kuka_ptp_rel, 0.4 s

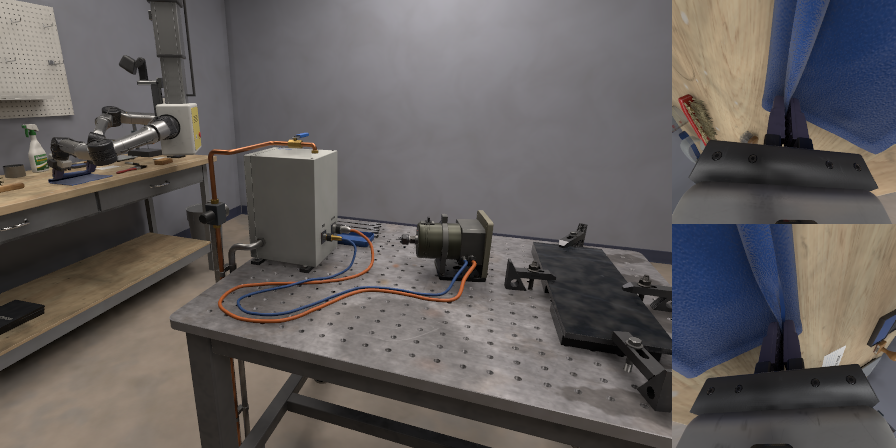R joints 98 -7 -108 91 -103 87 40, 470 114 44, 39 -23 -89, 77 -45 45, 5. L joints 67 57 -70 106 71 -68 -72, 566 283 42, 39 -22 -89, -78 44 -45, 4. Torso joints 282. Base. Camera -427 2515 443, -18 -93 -31, -98 19 0

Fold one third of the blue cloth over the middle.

R: PTP_REL {A1 -0.33, A2 -1.79, A3 -1.50, A4 0.48, A5 -1.97, A6 0.71, A7 2.76}
R: GRIP(29.9)
L: PTP_REL {A1 -1.92, A2 1.89, A3 0.02, A4 1.80, A5 -1.58, A6 3.34, A7 0.34}
L: GRIP(30.5)
